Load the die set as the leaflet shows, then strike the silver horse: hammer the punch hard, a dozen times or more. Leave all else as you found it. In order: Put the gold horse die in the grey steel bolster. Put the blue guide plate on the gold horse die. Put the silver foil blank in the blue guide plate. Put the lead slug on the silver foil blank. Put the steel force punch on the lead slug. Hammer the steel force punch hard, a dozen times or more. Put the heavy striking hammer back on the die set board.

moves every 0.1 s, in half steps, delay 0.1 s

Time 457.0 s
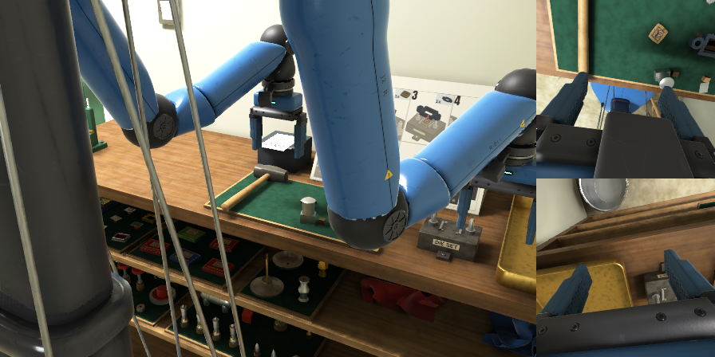C524 R596607430500600500412500548094e533574388 L506602507500600500588500452094e451567455

hold
B501505504
B504517514
R496498503 L496500503 B507532527
B510544536
B511549541
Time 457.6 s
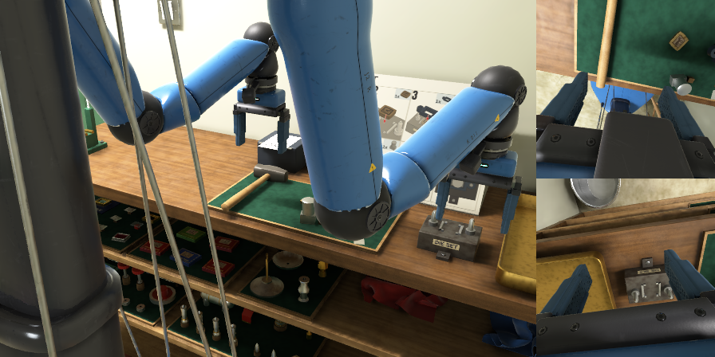C524 R587608443500600501409499542094e527574396 L493601515499600501590501457094e442567460

B510547540
B508539533
B505525521
B502509509
hold
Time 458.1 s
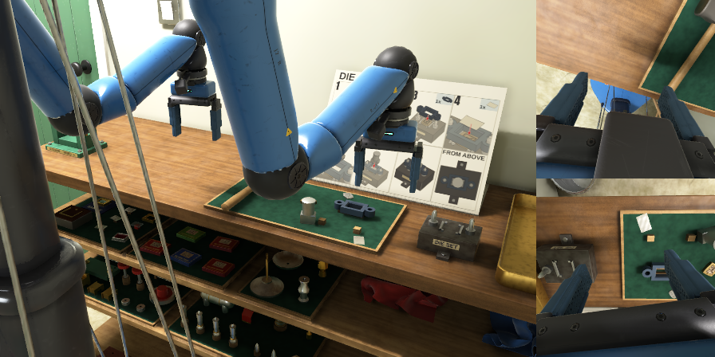C524 R559607474501600500405501531094e506574420 L457602533501600499595499468094e413567472

hold
hold
hold
hold
hold
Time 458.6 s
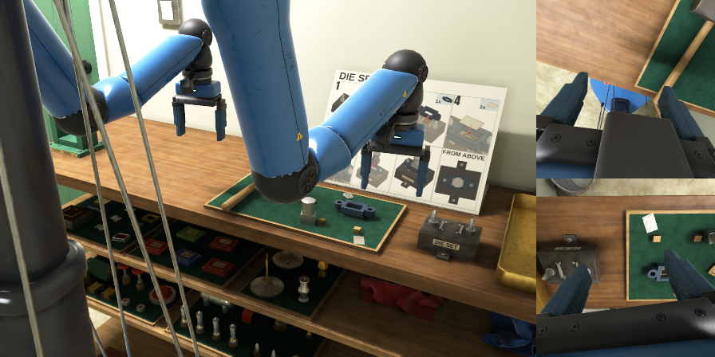C524 R562607472500600500405500531094e507574419 L460602532500600500595500468094e414567471

hold
hold
hold
R488504516504506497460 L489500510500496500500
R468506538505514495460 L469500521500492500500
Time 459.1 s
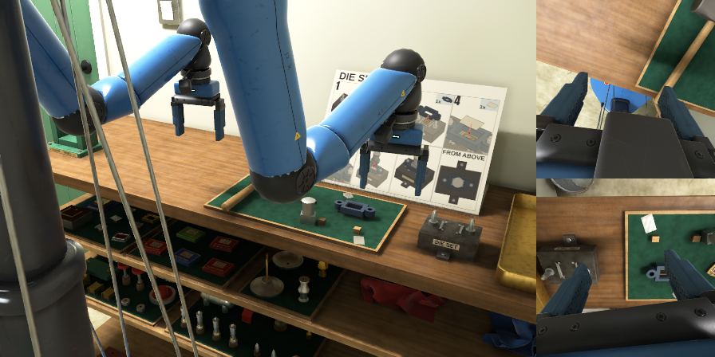C524 R561608473501600502406500533094e506574419 L460601533500600500595500469094e414567472

R446510557502524498460 L447500533500486500500
R432516572498530502460 L430500544500482500500
R426520581497534505469 L417500548500478500500
R423520587499538504500 L409500549500474500500
R421524590500540502500 L402500546500472500500
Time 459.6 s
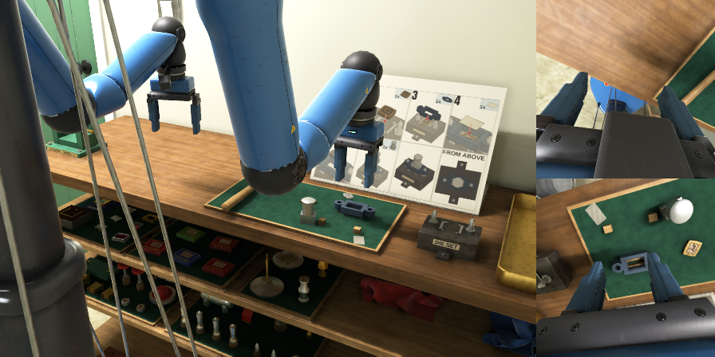C524 R542612494501600500419501559054e504573426 L439602545500600500599500488094e407567476

R423530587500538502500 L399498542500472500500
R431542576500532502500 L404498534500476500500
R443552562502526500500 L415500524500480502500
R465552536502516500500 L438500516500484502500
R486542514502508502500 L463498508500490502500
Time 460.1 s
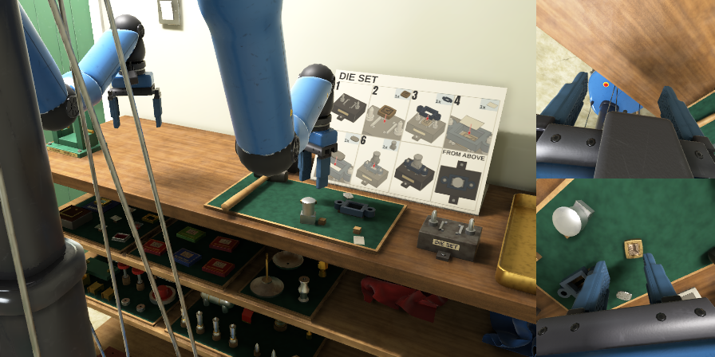C524 R526624512501600499438501578045e501570436 L415602553501600499600500509094e398567479

R499524504 L484498503
hold
L500500500
hold
R500500500
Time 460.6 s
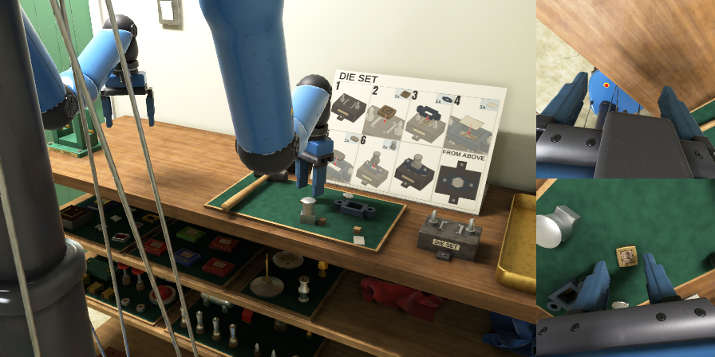C524 R526628512500600500439500579045e501570436 L413602554500600499599500511094e398566479

hold
L498498498
L498498498
hold
hold
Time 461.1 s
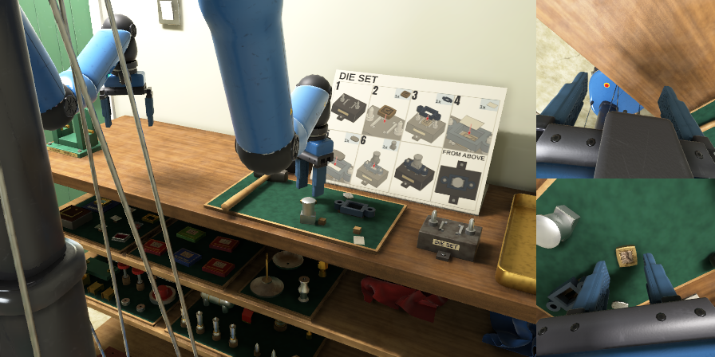C524 R526628512500600500439500579045e501570436 L413601554500600500599500511094e398567479

hold
R498514500500502500500
R498528500500504500500
R498530500500504500500
R500528500500502500460
R500518500500500500460
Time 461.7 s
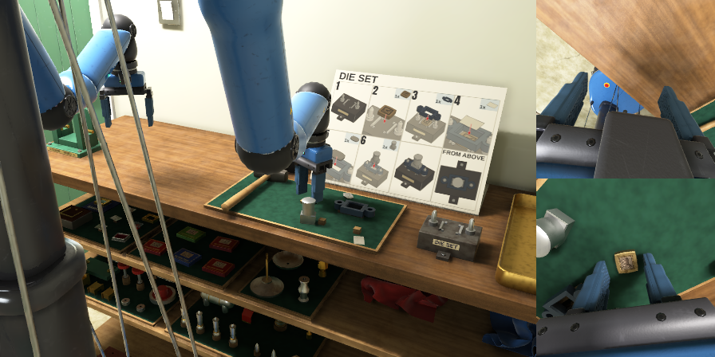C524 R525632513500600500441500581045e501570436 L413601554500600499599500511094e398567479

R500506500500500500460
hold
R500500498500500500466
hold
hold
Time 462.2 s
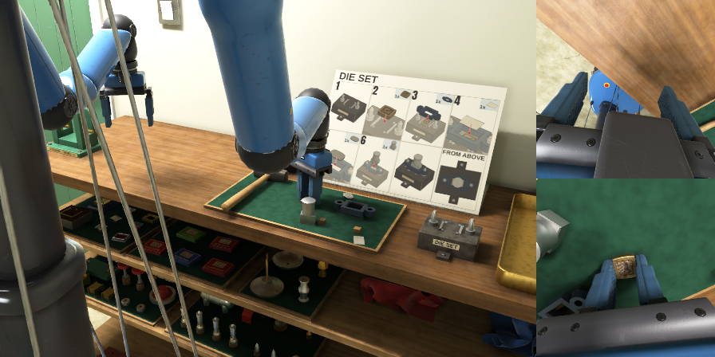C524 R525635513500600500441500581027e501570436 L413601554500600499599500511094e398567479

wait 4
R498500500
hold
hold
hold
R500480500
R504456497500502500500
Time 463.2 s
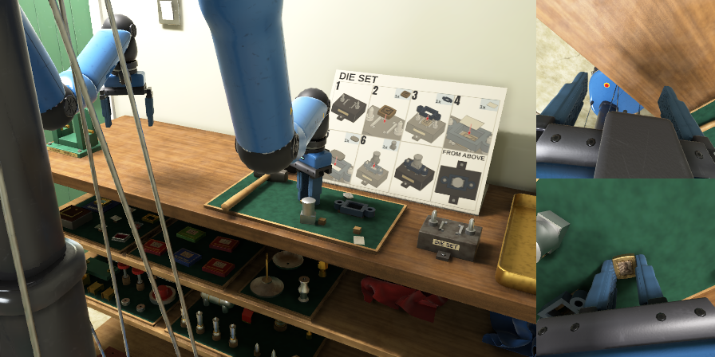C524 R525635513500600500441500581027e501570437 L413601554500600499599500511094e398567479

R517432489500508500500
R531418479500516500500
R557426465500526500500
R581446451498536500500 L500498500
R596472442498544500500
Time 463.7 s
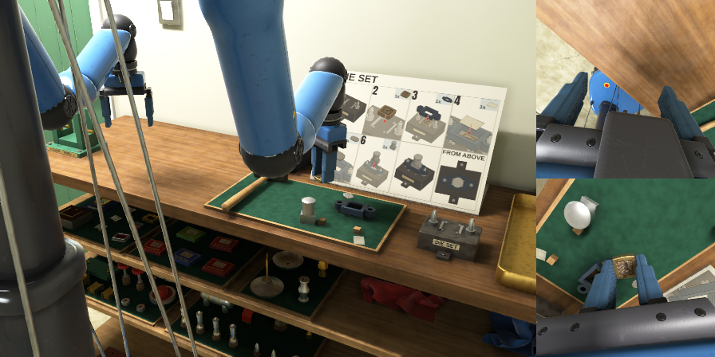C524 R535616507500600501454499589027e503571434 L413601554500600499599500511094e398567479

R602490439500548498500
R601500437500548498500
R601500435500548500500
R601498435500548500500
R601500437498548498500
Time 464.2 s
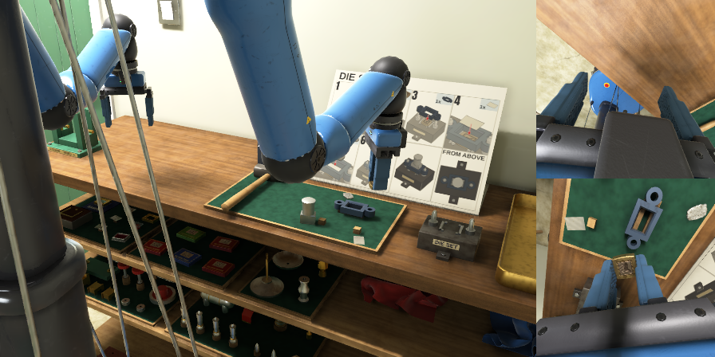C524 R565614488499600501503499600027e513571429 L413601554500600499599500511094e398566479

R602502439498548498500
R600504439500546498500
R590514443500542498500
R577526451500536498500
R550532470500524498500
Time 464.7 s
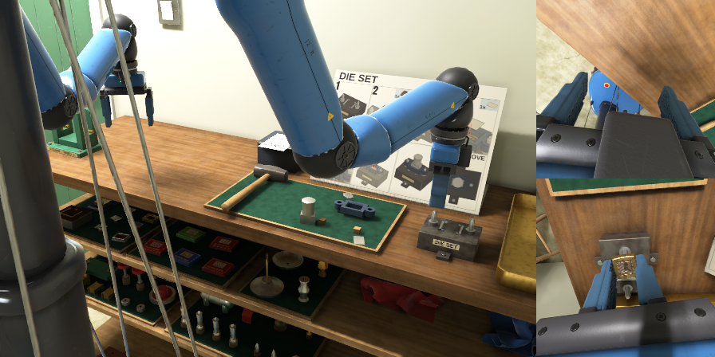C524 R591618472500600500543500590027e525567427 L413601554500600500599500511094e398566479

R524530486500512500500
R507520495
hold
hold
hold
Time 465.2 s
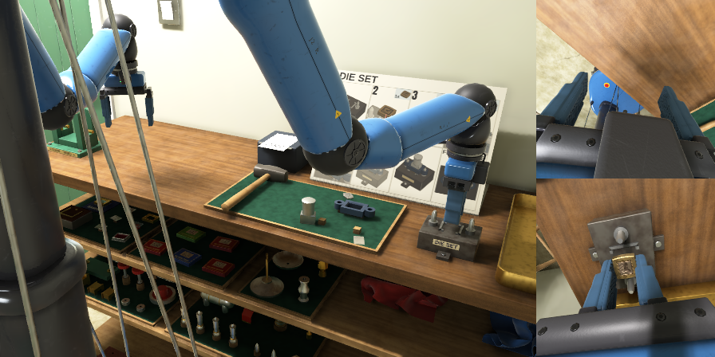C524 R594622470500600500548500588027e527566427 L413601554500600499599500511094e398566479

R500510500
R500520502
R500522502
R500518500500500498511
R500512498
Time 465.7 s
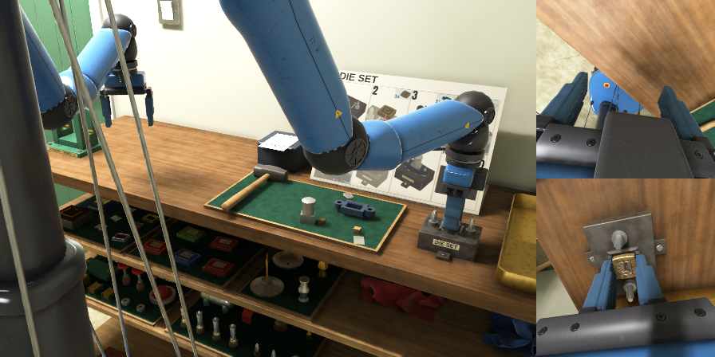C524 R594626470500600500548500588027e527566427 L413601554500600499599500511094e398566479

R500504500
R500500500
hold
hold
hold
hold
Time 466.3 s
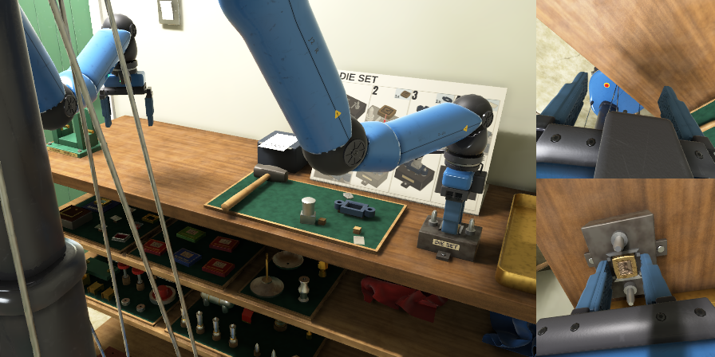C524 R594627470500600500548500588038e527566427 L413601554500600499599500511094e398566479

R494480503
R483460511500500500520
R458452527
R430456546
R410470559
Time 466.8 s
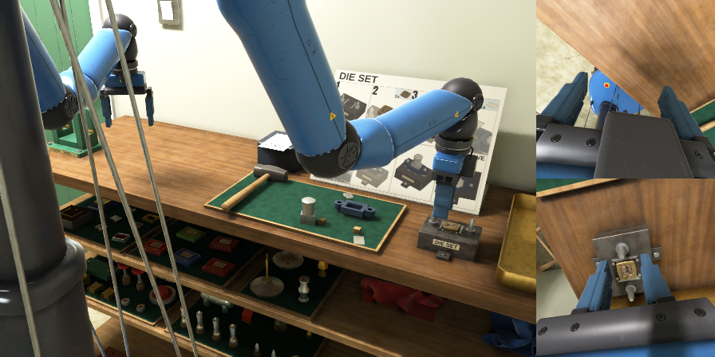C524 R587619474501600500548500588040e524568427 L413601554500600500599500511094e398566479

R397488567
R394498570
R397506567
R407520562
R419532553
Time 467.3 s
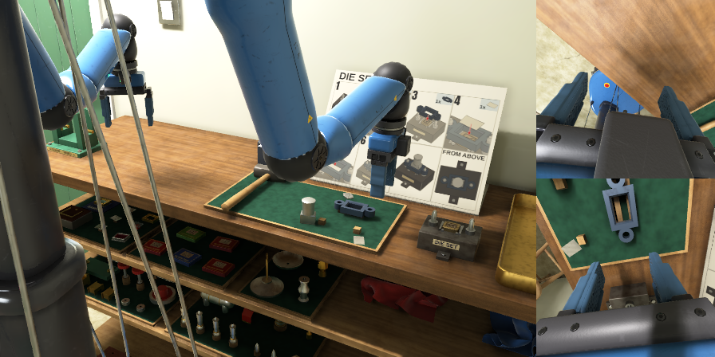C524 R560617493501600499547500588058e512571430 L413601554500600499599500511094e398566479

R447538535
R474536516
R491522506
hold
hold
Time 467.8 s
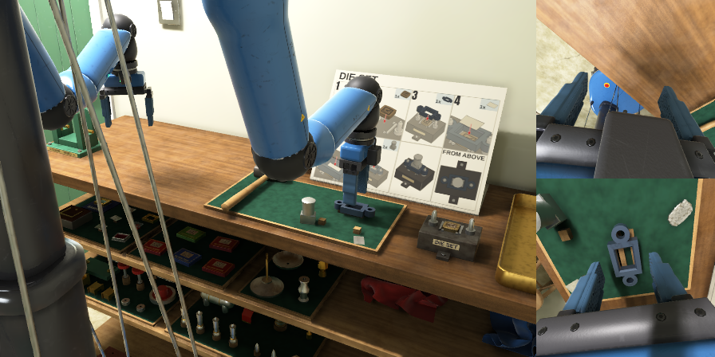C524 R550625499500600499548500588058e508571431 L413601554500600499599500511094e398566479

hold
R500514498
R502530500
R502534500
R502528500500500500460
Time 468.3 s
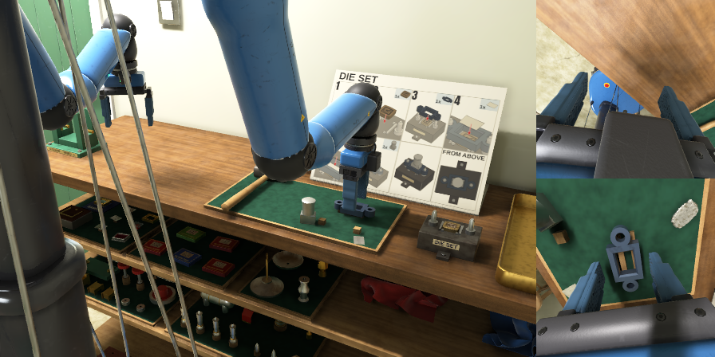C524 R550630499500600500548500588058e508571431 L413601554500600499599500511094e398566479

R500516498500500500460
R500506500502500500460
R498500500502500500460
R500500500500500500460
R500500500
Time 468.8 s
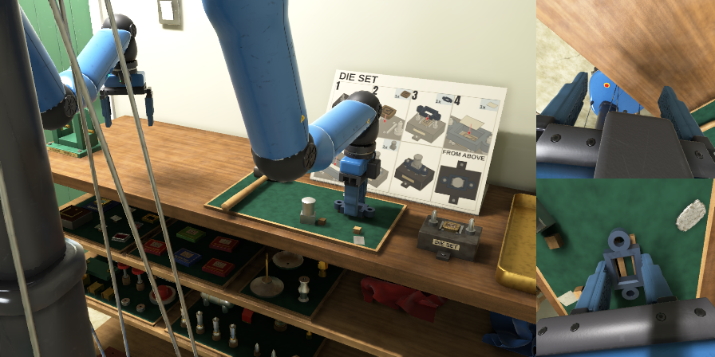C524 R550633499500600500548500588040e508571431 L413601554500600500599500511094e398566479

hold
hold
hold
R502480498
R504460497
R515438492
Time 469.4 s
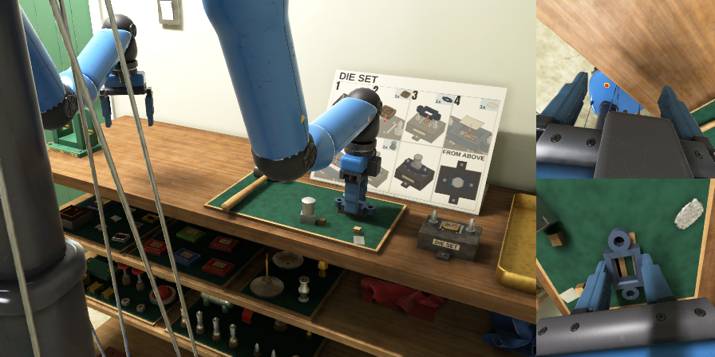C524 R550630499500600500548500588040e508571431 L413601554500600499599500511094e398566479

R529422479
R553426463
R575444451
R588466443
R593486438
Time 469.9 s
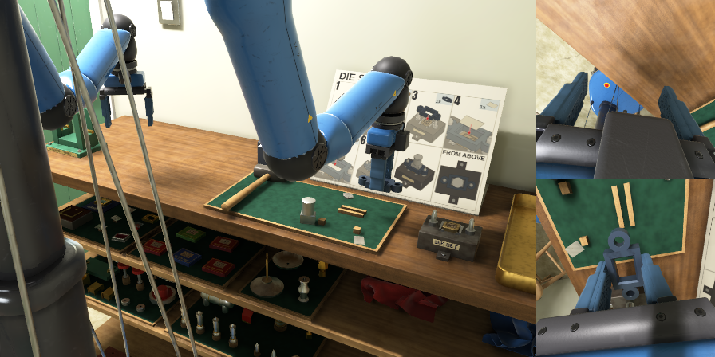C524 R566613488500600500548500588040e514570430 L413601554500600499599500511094e398566479

R595498436
R593500438
R584506444
R573514452
R550520468
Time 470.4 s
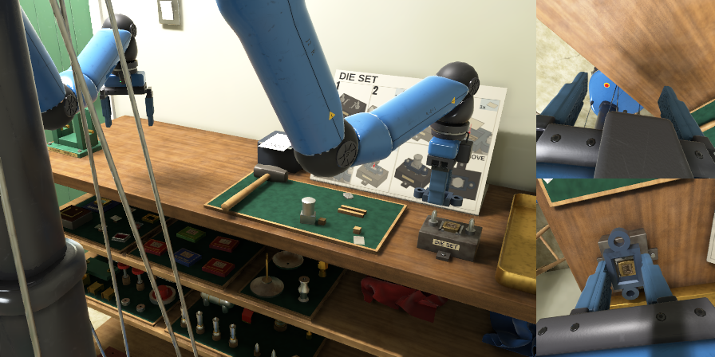C524 R590615472500600500548500588040e525567428 L413601554500600500599500511094e398566479

R525522482
R509514492
hold
hold
hold
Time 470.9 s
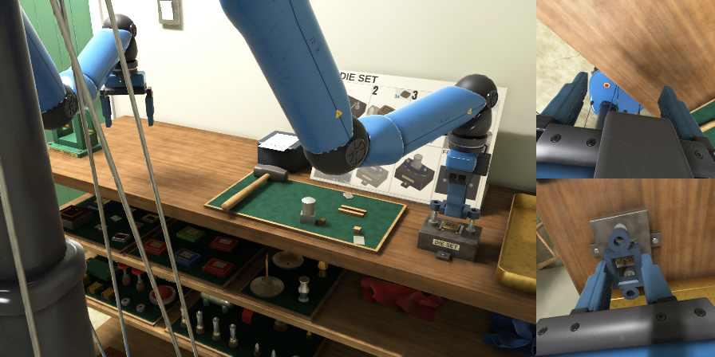C524 R594618470500600500548500588040e527566427 L413601554500600499599500511094e398566479

R500512498
R500526498
R500532500
R500530500500500500512
R500518500
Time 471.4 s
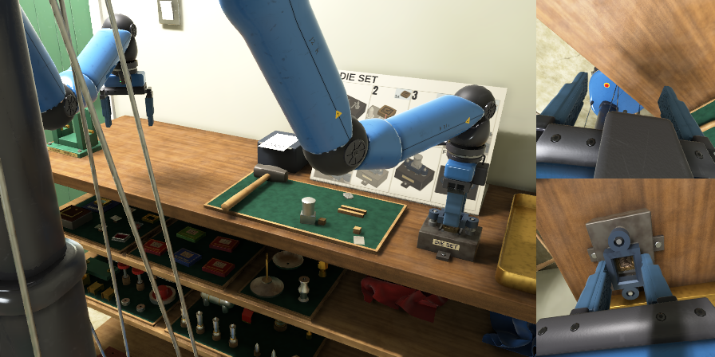C524 R594625470500600500548500588040e527566427 L413601554500600499599500511094e398566479

hold
hold
hold
hold
hold
hold
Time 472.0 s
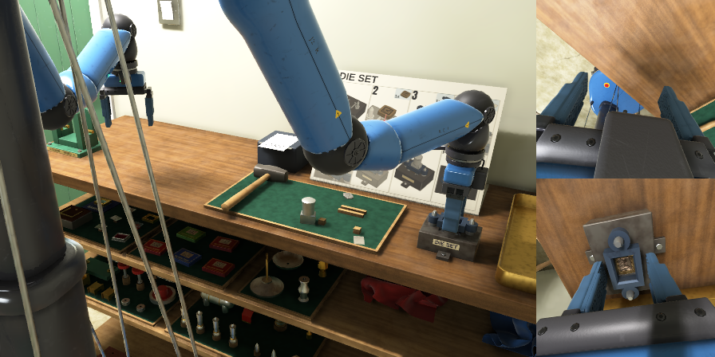C524 R594625470500600500548500588052e527566427 L413601554500600499599500511094e398566479

hold
R494480499500494500500
R486462500500484500500
R468460501500460500500
R447466500500438500475
R435478500500422500500
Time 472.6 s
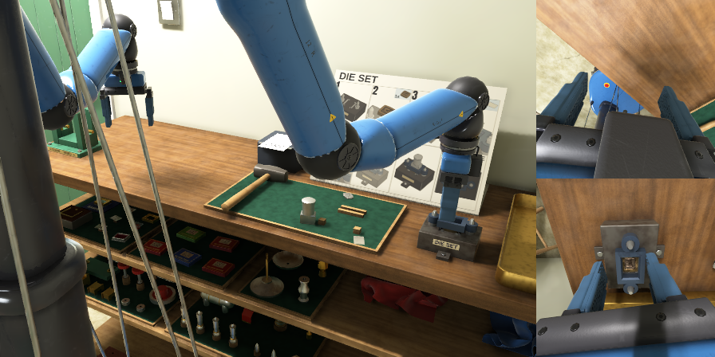C524 R589618470500600500527500596052e524568426 L413601554500600499599500511094e398566479

R429492501500416502500
R427498502500414502500
R429500501500414500500
R429500501500412500500
R429502501498412500500
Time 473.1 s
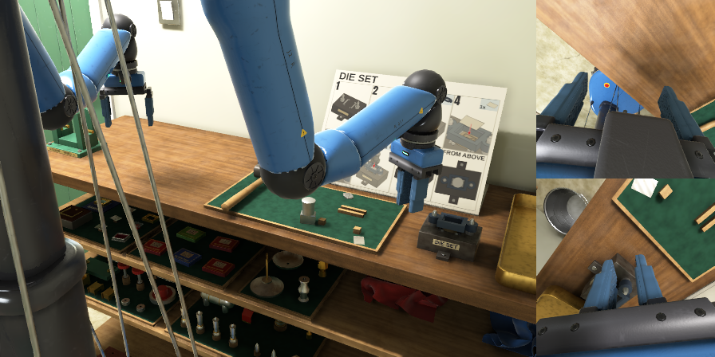C524 R569616471501600500449500586027e511573420 L413601554500600499599500511094e398566479

R430504503498414500500
R429508501500416502500
R437528500500422502500
R447548500500434500500
R468550501500460500500
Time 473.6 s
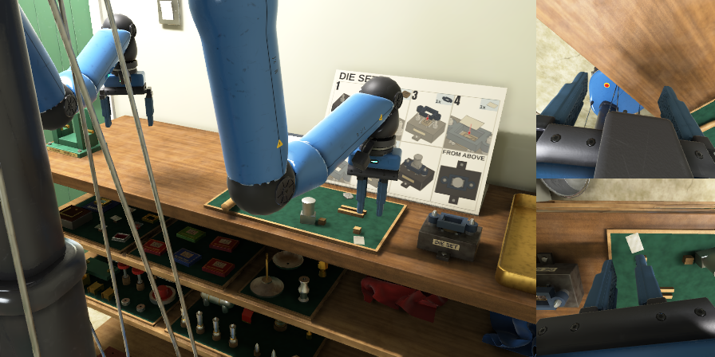C524 R550622471501600500402501519027e498576411 L413601554500600499599500511094e398566479

R486542500500484502500
R496524501
R500508500
hold
hold
R502514500
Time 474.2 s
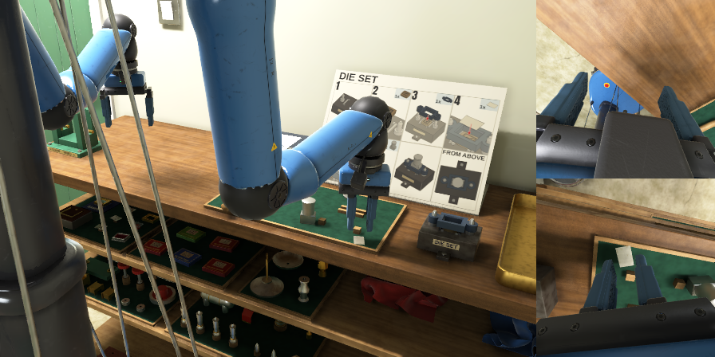C524 R548628471500600500401500512027e497576410 L413601554500600499599500511094e398566479

R502530500
R502536500
R502532500
R500518500
hold
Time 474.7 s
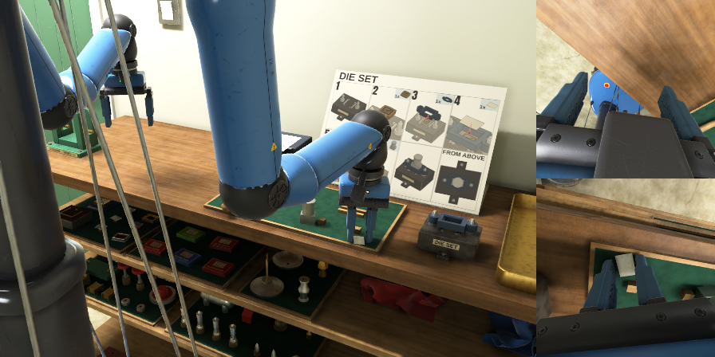C524 R548636471500600500401500512027e497576410 L413601554500600499599500511094e398566479

hold
hold
R490504500
R478504502
R468504503
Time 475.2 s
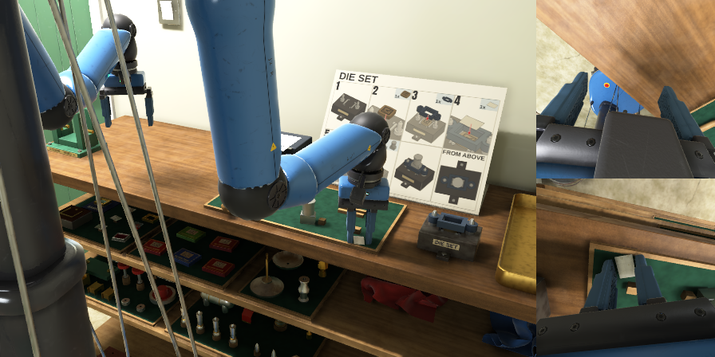C524 R548636471500600500401500512025e496576410 L413601554500600500599500511094e398566479

R466504503
R466504501500500500500
R466504501
R468504503 L500500500
R474504502500502502500
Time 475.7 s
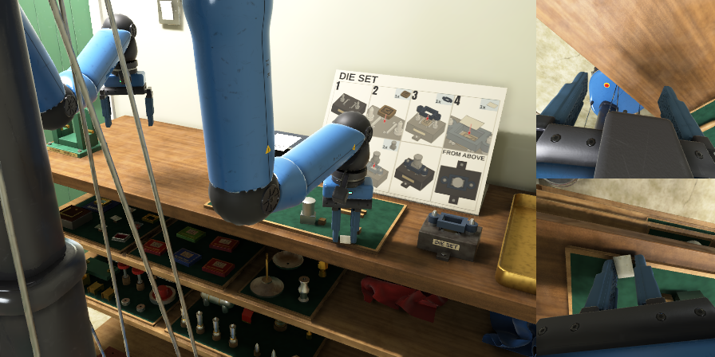C524 R540636472501600500401501512025e493577407 L413601554500600500599500511094e398566479

R482504501500516502500
R490504500500534500500
R496504501500546500500
R498504502500552502500
R501504504500550500500
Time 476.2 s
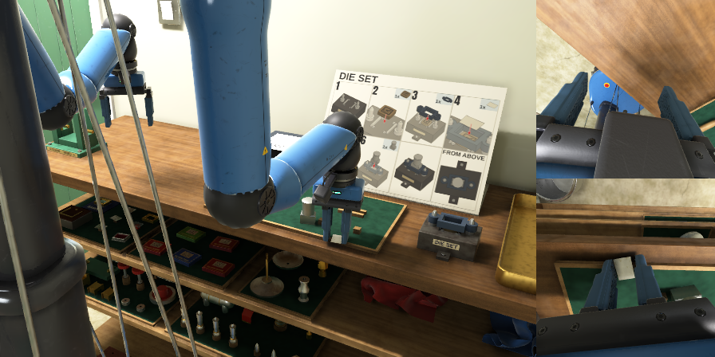C524 R536636472500600500407500538026e492577405 L413601553500600500599500511094e397566479

R503504504500542500500 L502500502500498500500
R502504502500524500500
hold
hold
hold
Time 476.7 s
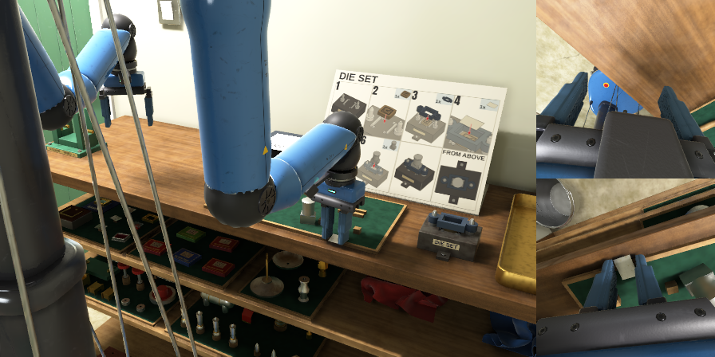C524 R536636472500600500419500559027e492577406 L413601554500600500599500512094e398566479

hold
R502504500500486500509
R502502498500472500500
R499490494500474500500
R494478487500486500500
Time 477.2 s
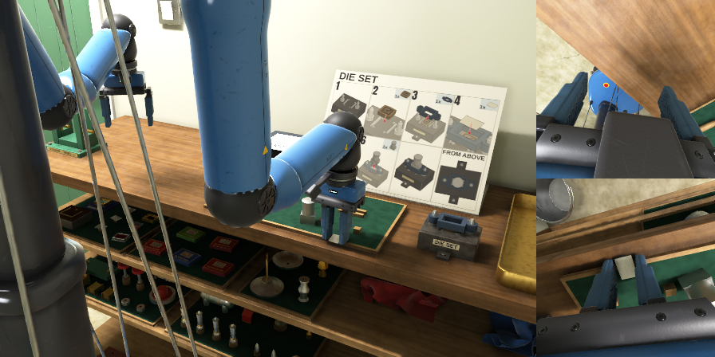C524 R536636472500600500413500548027e492577405 L413601554500600500599500512094e398567479

R489482482500494500500
R486492478
R492498485
R497500494
hold
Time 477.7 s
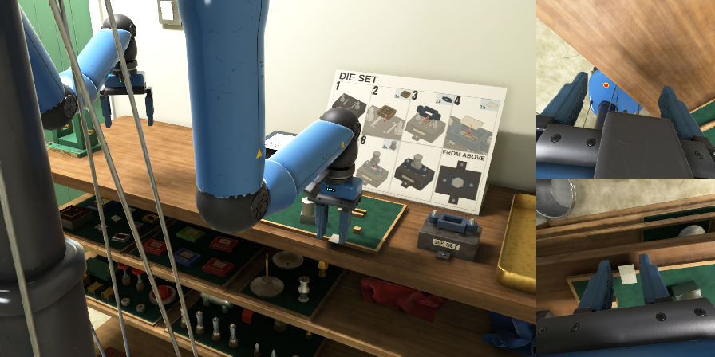C524 R534633468500600500410500545035e490577401 L413601554500600500599500512094e398566479

hold
hold
hold
R500514498
R500526498
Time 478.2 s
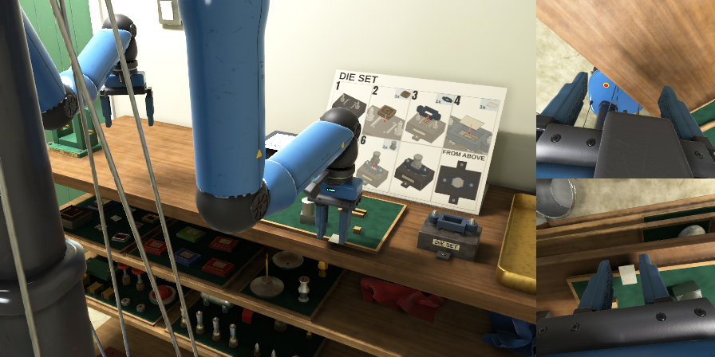C524 R534633468500600500411500545035e490577402 L413601554500600500599500512094e398566479

R500518498
hold
hold
hold
R500500500500500500482
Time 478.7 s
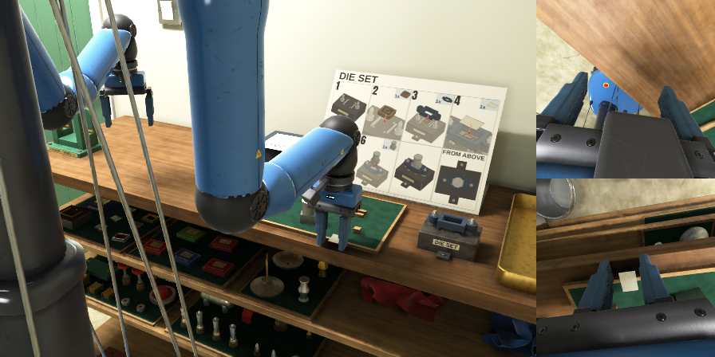C524 R534636468500600500411500545035e489577401 L413601554500600500599500512094e398566479

hold
hold
hold
hold
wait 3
R502480498
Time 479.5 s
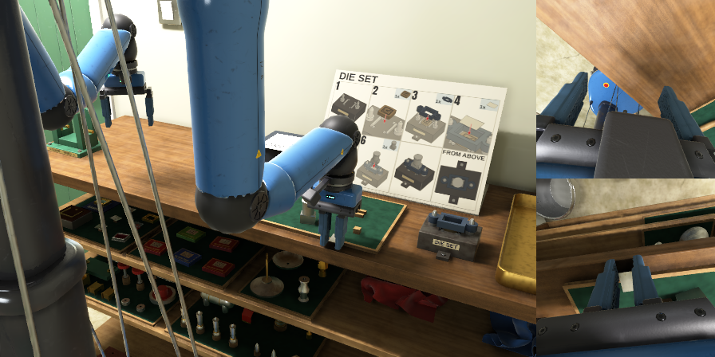C524 R534636468500600500411500545021e490577401 L413601554500600500599500512094e398566479

R504458499500498500500
R512436500500492500500
R528422500500482500500
R557428499500462500500
R583442501498442500500 L500500500
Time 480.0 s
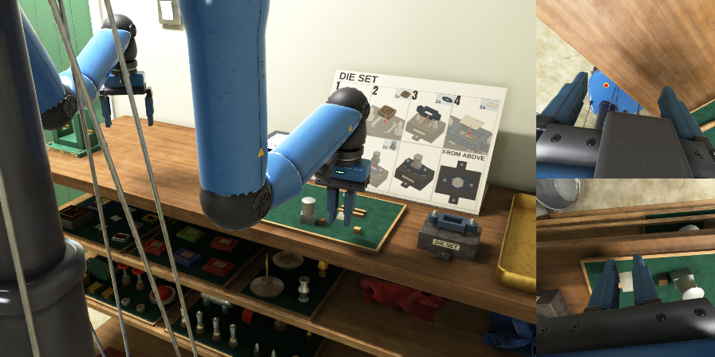C524 R539621468500600501406500534021e491577403 L413601554500600500599500512094e398566479

R601468500498430500500
R611490500500426498500
R615500500500424498500
R615500500500422498500
R615500498500422498500
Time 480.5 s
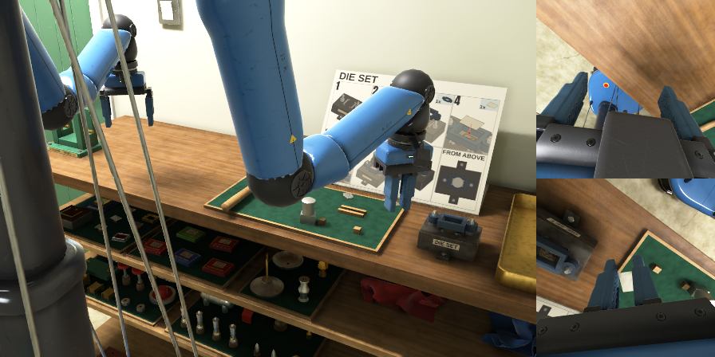C524 R571615468499600500408499460021e510574419 L413601554500600500599500512094e398567479

R613500498500422498500
R603504500500428498500
R589508500500438498500
R563514500502456498500
R538518500502474498500
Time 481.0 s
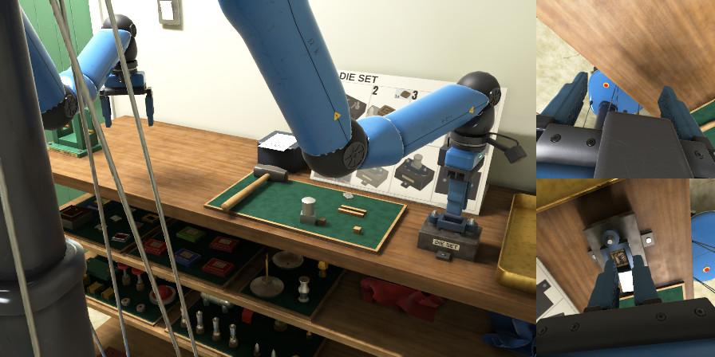C524 R596617467500600500445500416021e526567426 L413601554500600500599500512094e398567479

R516512499500488498500
hold
R498500500500500500500
hold
R500504500
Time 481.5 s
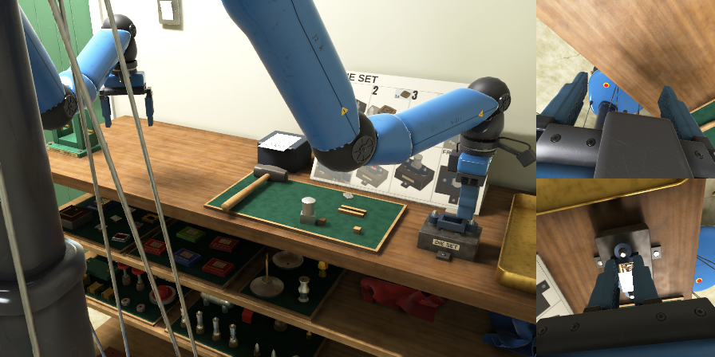C524 R599619467500600500452500412021e530565427 L413601554500600500599500512094e398567479

R500514500
R500522500500500500510
R498518500
R498508500
hold
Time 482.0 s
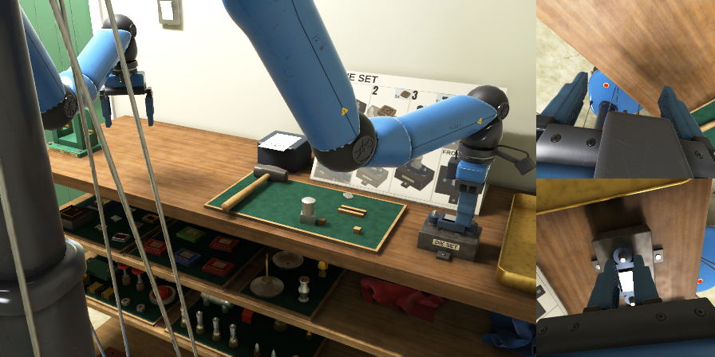C524 R599623467500600500452500412029e530565427 L413601554500600500599500512094e398567479

hold
hold
hold
R493484507500502500500
R483470519500508500507
R464472540500516500500
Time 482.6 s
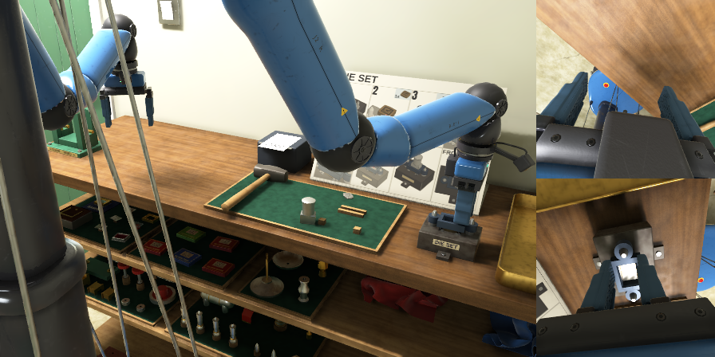C524 R597619470500600500450500413031e529565427 L413601554500600500599500512094e398566479

R445478559500524500500
R431486574500530500500
R424494583500534502500
R423498585500534502500
R423498587500534500500
